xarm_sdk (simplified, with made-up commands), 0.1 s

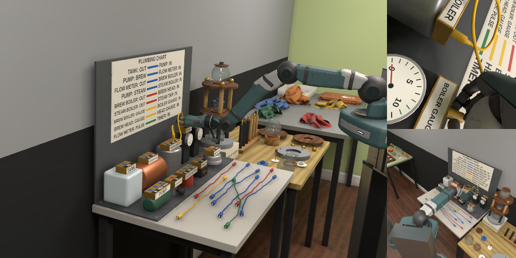R 733 -462 206, 36 -92 -17, 92 32 21, 0, tips 13 39 103, 19 58 108, 6 45 63. Base. Camera 1185 1619 777, -23 -93 -27, -97 22 6
arm.set_servo_cartesian([732.9, -462.2, 206.2, 129.3, 74.1, 59.7])
arm.set_gripper_position(0)
arm.move_thumb(13.1, 39.0, 103.1)
arm.move_index(19.0, 58.2, 107.6)
arm.move_middle(6.5, 45.4, 62.7)
base.move(0.0, 0.0, 0.0)

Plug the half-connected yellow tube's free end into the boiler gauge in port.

arm.set_servo_cartesian([729.8, -461.8, 190.9, 131.2, 74.2, 61.6])
arm.move_thumb(18.8, 54.2, 95.2)
arm.move_index(22.4, 39.1, 93.8)
arm.move_middle(6.5, 45.5, 62.7)
